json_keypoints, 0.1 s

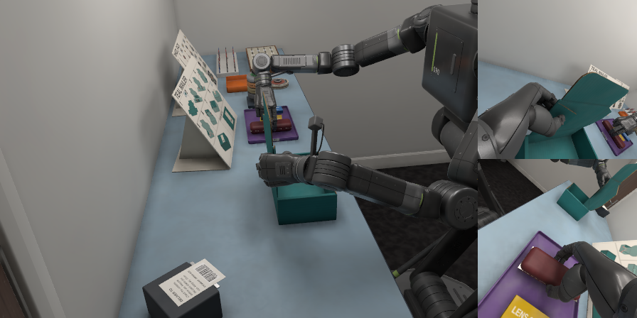R 516 -348 932, 0 0 -100, -1 100 0, 51, tips 15 14 124, 24 80 125, 7 80 125, -10 41 57, -21 40 52. L 558 177 1080, -1 -93 -37, -100 0 3, 1, tips 17 -36 122, 22 -52 125, 4 -53 123, -12 -53 120, -28 -54 108. Base. Camera 636 1141 1617, 1 -88 -48, -100 4 -8
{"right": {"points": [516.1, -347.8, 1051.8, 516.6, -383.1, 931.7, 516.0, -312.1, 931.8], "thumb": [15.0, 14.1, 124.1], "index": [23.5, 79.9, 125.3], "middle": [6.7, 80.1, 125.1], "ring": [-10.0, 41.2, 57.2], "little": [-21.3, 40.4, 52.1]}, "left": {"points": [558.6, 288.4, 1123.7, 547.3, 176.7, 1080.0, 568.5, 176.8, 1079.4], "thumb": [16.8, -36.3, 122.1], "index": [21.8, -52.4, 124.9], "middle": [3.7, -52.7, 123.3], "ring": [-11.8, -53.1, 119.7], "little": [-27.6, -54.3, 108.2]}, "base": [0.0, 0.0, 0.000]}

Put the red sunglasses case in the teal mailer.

{"right": {"points": [515.5, -341.2, 1079.3, 514.9, -369.0, 959.2, 516.2, -313.0, 959.4], "thumb": [15.9, 31.0, 121.4], "index": [22.6, 70.7, 124.5], "middle": [6.5, 70.9, 123.2], "ring": [-10.0, 41.3, 57.1], "little": [-21.1, 40.8, 51.7]}, "left": {"points": [558.6, 287.0, 1118.2, 547.5, 175.5, 1074.1, 567.5, 175.6, 1073.4], "thumb": [13.5, -64.3, 108.6], "index": [18.6, -29.9, 112.8], "middle": [5.0, -38.1, 113.9], "ring": [-11.5, -49.0, 117.8], "little": [-27.6, -54.1, 108.1]}, "base": [0.0, -0.2, 0.000]}
